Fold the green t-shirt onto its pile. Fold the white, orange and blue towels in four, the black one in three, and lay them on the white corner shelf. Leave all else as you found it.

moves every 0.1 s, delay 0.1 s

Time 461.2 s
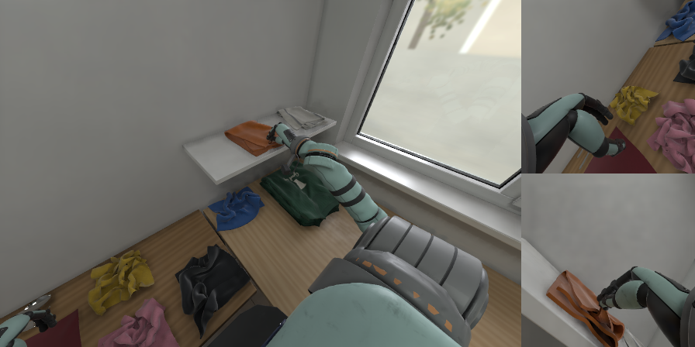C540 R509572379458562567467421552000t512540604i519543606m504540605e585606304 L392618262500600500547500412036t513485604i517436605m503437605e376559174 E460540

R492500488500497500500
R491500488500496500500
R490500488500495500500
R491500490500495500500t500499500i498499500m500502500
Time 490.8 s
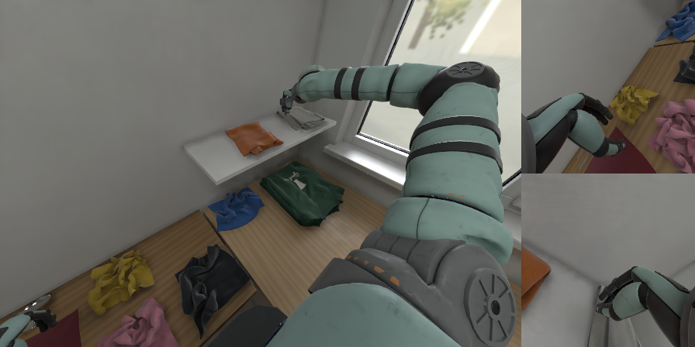C540 R526563420493593535482464592003t513531604i518547605m504547605e579520325 L392619262500600500547500412036t513485604i517436605m503437605e376559173 E460540

R521501527505511500500t500505499i500497500m500498500
R520503526505511500500t501509497i499495498m500498499e477497509
R518507522504508500500t500498501i500502501m500501501e478499508
R514511517i500503501m500502501
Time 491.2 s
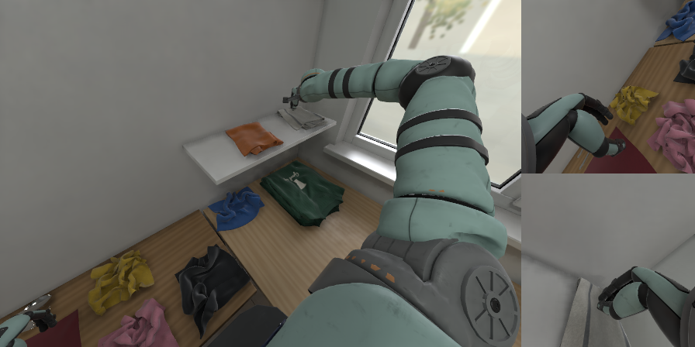C540 R536564432499591542498458591000t513535603i517544605m504545605e571518329 L392619262500600500547500412036t513485604i517436605m503437605e376559173 E460540

R510512511501501500500
R507510506
R503506503
R501504500
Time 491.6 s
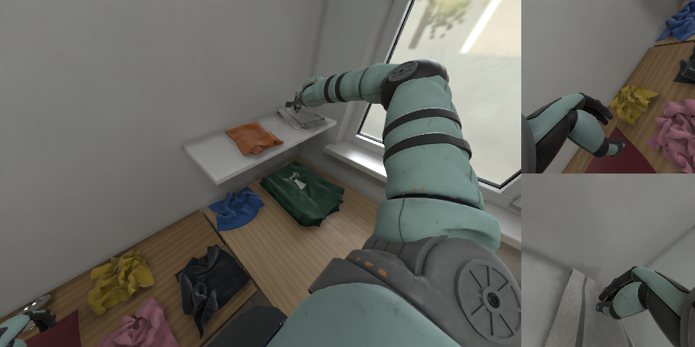C540 R540570438500590544500456590002t513532605i517547606m504547606e566520331 L392618262500600500547500412036t513485604i517436605m503437605e376559173 E460540

R500504498
R500506498
R500506498
R500506499
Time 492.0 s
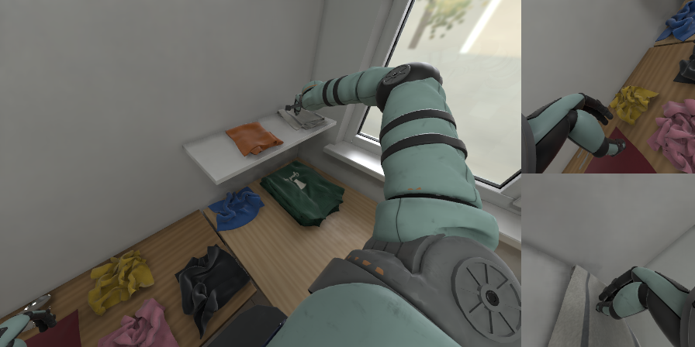C540 R541573439500590544500456590002t513532605i518547606m504547606e565521332 L392618262500600500547500412036t513485604i517436605m503437605e376559173 E460540

R500505499
R500503498
hold
Rt500499500
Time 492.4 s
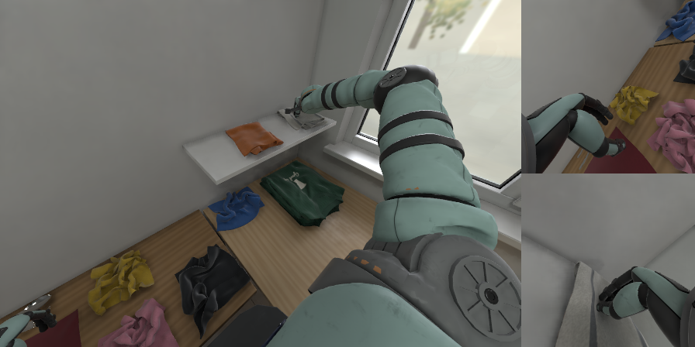C540 R541575439500590544501456590001t513533604i518547606m504547606e565522333 L392618262500600500547500411036t513485604i517436605m503437605e376559173 E460540

hold
hold
R502499501t500498501
R504499502
R506500503t500498501
